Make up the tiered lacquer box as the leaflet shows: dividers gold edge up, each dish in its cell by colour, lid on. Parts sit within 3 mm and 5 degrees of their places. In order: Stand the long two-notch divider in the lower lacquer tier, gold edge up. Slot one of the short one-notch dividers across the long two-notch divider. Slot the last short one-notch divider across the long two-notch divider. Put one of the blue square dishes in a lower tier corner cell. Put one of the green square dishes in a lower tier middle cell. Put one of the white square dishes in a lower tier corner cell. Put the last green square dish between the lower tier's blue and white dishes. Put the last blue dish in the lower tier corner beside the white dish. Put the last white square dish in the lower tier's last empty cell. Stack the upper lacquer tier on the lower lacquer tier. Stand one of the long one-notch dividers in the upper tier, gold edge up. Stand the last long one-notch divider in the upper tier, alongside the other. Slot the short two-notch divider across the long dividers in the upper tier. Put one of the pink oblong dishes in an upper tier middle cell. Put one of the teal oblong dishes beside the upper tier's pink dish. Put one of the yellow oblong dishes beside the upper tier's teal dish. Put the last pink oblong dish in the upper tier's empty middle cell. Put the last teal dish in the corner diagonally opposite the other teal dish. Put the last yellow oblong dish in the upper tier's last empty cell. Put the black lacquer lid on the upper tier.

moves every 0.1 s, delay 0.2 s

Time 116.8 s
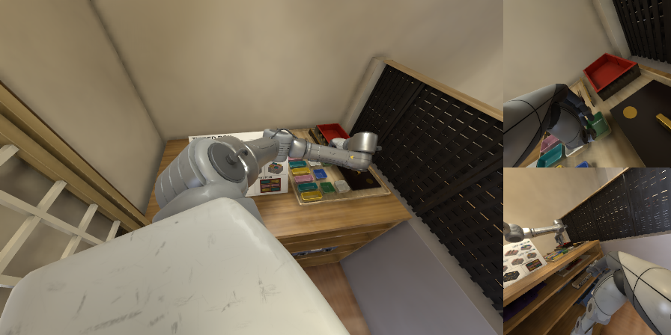C549 R536660201464552577586486550104t509490633i525612635m506613635r489613631e453607144 L604654401499600508512508401014t516464634i525434636m507434635r489457571e519598360 E564548

hold
hold
hold
L498510499
L498520499501499500500
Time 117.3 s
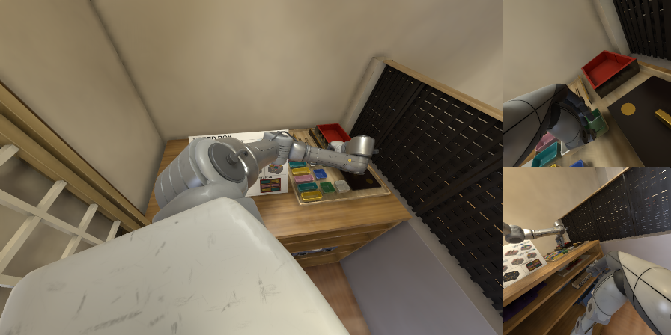C549 R536660201464552577586486550104t509490633i525612635m506613635r489613631e453607144 L604656401499600508512508401014t516464634i525434636m507434635r489457571e520599359 E564548

L498522499e504506494
L499517499
L499509499
hold
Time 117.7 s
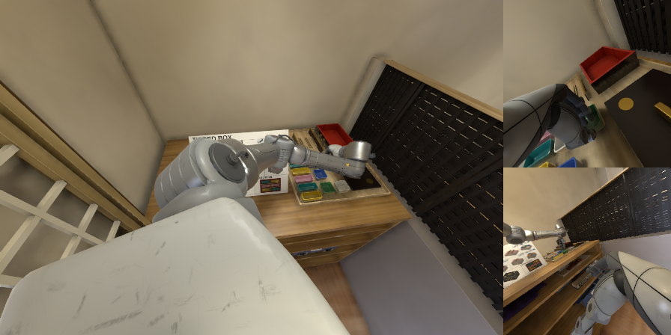C549 R536660201464552577586486550104t509490633i525612635m506613635r489613631e453607144 L604664401499600509513509401014t516464634i525434636m507434635r489457571e521601357 E564548

hold
hold
Lt501494500i500505499m499506498
hold
Lt501494500i499505499m500506498
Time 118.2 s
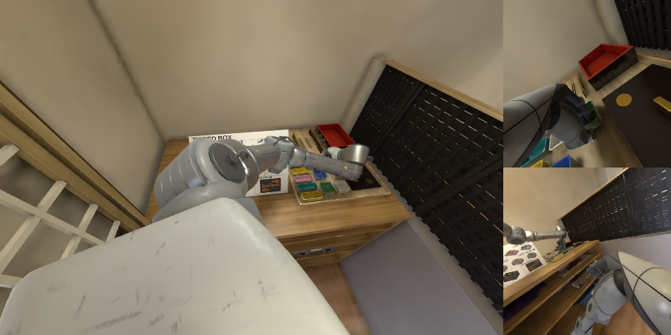C549 R536660201464552577586486550104t509490633i525612635m506613635r489613631e453607144 L604665401499600509513509401014t516464634i525434636m507435635r489457571e521602357 E564548

Lt501495500i499505499m500506498
Li499505499
Lt501496499i499506498m499506498
Lt501494498i499507497m499506497
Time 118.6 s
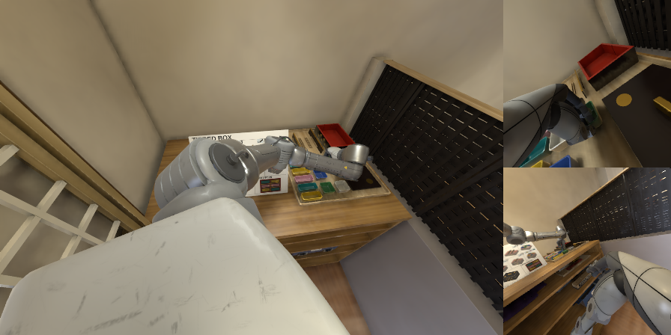C549 R536660201464552577586486550104t509490633i525612635m506613635r489613631e453607144 L604665401499600509513509401001t517458634i525441634m506442633r489457571e521602357 E564548

Lt502492497i499507497m500506497
Lt502489496i499507497m500507496
Lt503487496
Lt503485495m500507496
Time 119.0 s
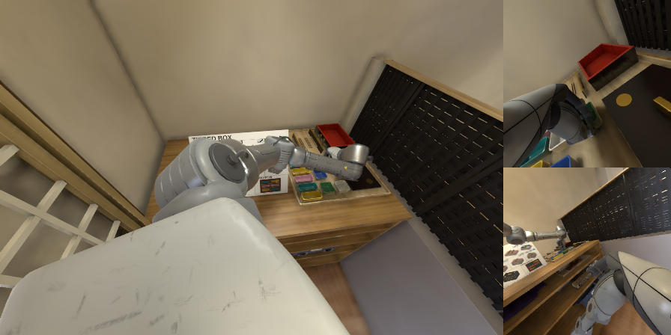C549 R536660201464552577586486550104t509490633i525612635m506613635r489613631e453607144 L604665401499600509513509401000t517458634i525443634m506444633r489457571e521602357 E564548

hold
L500497499
L500492499
L499485499
